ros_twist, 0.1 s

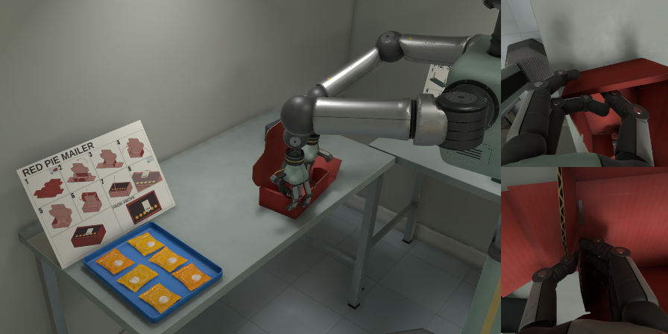R 592 -101 19, 9 -1 -100, 0 100 -1, 0, tips 0 -11 143, 23 1 144, 0 3 145, -23 4 147. L 526 108 57, 0 0 -100, 95 -31 0, 0, tips 0 33 146, 23 -16 147, 0 21 104, -23 -32 147. Base. Camera -123 1383 1051, 46 -72 -52, -84 -55 2

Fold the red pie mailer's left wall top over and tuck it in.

right_twist: {linear: {x: 0.000, y: -0.005, z: -0.001}, angular: {x: 0.00, y: 0.00, z: 0.00}}
right_gripper: {position: 0.000}
right_thumb: {thumb_x: 0.000, thumb_y: 0.000, thumb_z: 0.000}
right_index: {index_x: 0.000, index_y: 0.000, index_z: 0.000}
right_middle: {middle_x: 0.000, middle_y: 0.000, middle_z: 0.000}
right_ring: {ring_x: 0.000, ring_y: 0.000, ring_z: 0.000}
left_twist: {linear: {x: 0.001, y: -0.005, z: 0.000}, angular: {x: 0.00, y: 0.00, z: 0.00}}
left_gripper: {position: 0.000}
left_thumb: {thumb_x: 0.000, thumb_y: 0.000, thumb_z: 0.000}
left_index: {index_x: 0.000, index_y: 0.000, index_z: 0.000}
left_middle: {middle_x: 0.000, middle_y: 0.000, middle_z: 0.000}
left_ring: {ring_x: 0.000, ring_y: 0.000, ring_z: 0.000}
cmd_vel: {linear: {x: 0.000, y: 0.000}, angular: {z: 0.00}}
